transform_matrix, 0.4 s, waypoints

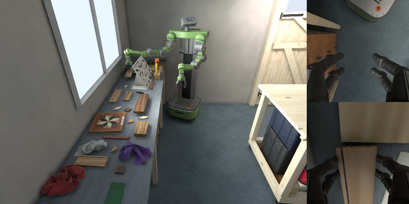R 570 -571 878, 1 0 -100, -43 90 0, 73, tips 19 -46 147, 18 42 146, -18 43 146, -18 -46 146. L 462 99 733, -1 1 -100, -47 88 1, 60, tips 18 38 146, 18 -38 147, -18 -38 147, -18 38 147. Base. Camera 2372 782 1729, -75 -42 -51, -47 88 -5
right matrix: -0.901 -0.433 0.005 0.570 -0.433 0.901 0.002 -0.571 -0.005 -0.001 -1.000 0.878; gripper: 0.073; thumb: 0.019 -0.046 0.147; index: 0.018 0.042 0.146; middle: -0.018 0.043 0.146; ring: -0.018 -0.046 0.146
left matrix: -0.883 -0.470 -0.006 0.462 -0.470 0.883 0.005 0.099 0.003 0.008 -1.000 0.733; gripper: 0.060; thumb: 0.018 0.038 0.146; index: 0.018 -0.038 0.147; middle: -0.018 -0.038 0.147; ring: -0.018 0.038 0.147
base: 0.000 0.000 0.000

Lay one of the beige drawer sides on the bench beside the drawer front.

right matrix: -0.901 -0.433 0.010 0.443 -0.433 0.901 0.009 -0.622 -0.013 0.004 -1.000 0.916; gripper: 0.058; thumb: 0.019 -0.006 0.136; index: 0.018 -0.016 0.121; middle: -0.018 -0.017 0.120; ring: -0.018 0.016 0.121
left matrix: -0.883 -0.470 -0.007 0.462 -0.470 0.883 0.005 0.099 0.003 0.008 -1.000 0.733; thumb: 0.018 0.038 0.147; index: 0.018 -0.039 0.147
